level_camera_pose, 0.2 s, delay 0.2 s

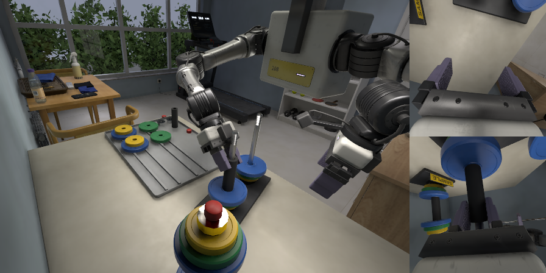R 84 317 443, 45 71 -55, 77 0 63, 31. L 275 271 351, -21 97 15, 57 0 82, 94. Base. Camera 479, 3 48 88, 100 -6 0
R521579361545571445577500563031 L569568338479597515557500582094 B500500500

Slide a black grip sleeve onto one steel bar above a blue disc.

R521580361545571445577500563054
